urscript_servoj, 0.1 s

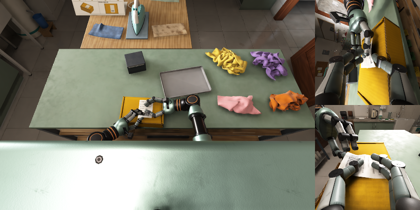R joints -1 -9 76 66 -82 -17, 397 54 946, 3 96 -28, 100 -2 6, 16, tips 0 -17 145, 12 16 146, -12 17 147. L joints -35 3 108 80 -45 -74, 347 84 959, 62 -70 -35, -47 2 -88, 17, tips 0 18 144, 12 -17 146, -12 -17 147. Torso joints 889. Base. Head 0 66. Camera 108 0 1628, 41 0 -91, 0 -100 0
servoj([-0.0187, -0.1574, 1.3261, 1.1482, -1.4319, -0.2916]) # right
rq_move(222) # right
set_thumb([0.000, -0.017, 0.145]) # right
set_index([0.012, 0.016, 0.146]) # right
set_middle([-0.012, 0.017, 0.147]) # right
servoj([-0.6163, 0.0462, 1.8927, 1.4000, -0.7897, -1.2941]) # left
rq_move(220) # left
set_thumb([0.000, 0.018, 0.144]) # left
set_index([0.012, -0.017, 0.146]) # left
set_middle([-0.012, -0.017, 0.147]) # left
set_torso([0.889])
set_base([0.000, 0.000, 0.0000])
set_head([0.0017, 1.1504])

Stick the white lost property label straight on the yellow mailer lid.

servoj([-0.0446, -0.1619, 1.3506, 1.1109, -1.4097, -0.4590]) # right
rq_move(217) # right
set_thumb([0.000, -0.018, 0.145]) # right
set_middle([-0.012, 0.020, 0.148]) # right
servoj([-0.6119, 0.0466, 1.8820, 1.4062, -0.7897, -1.3038]) # left
rq_move(205) # left
set_thumb([0.000, 0.025, 0.146]) # left
set_torso([0.888])
set_base([0.000, 0.000, -0.0003])
set_head([0.0045, 1.1497])
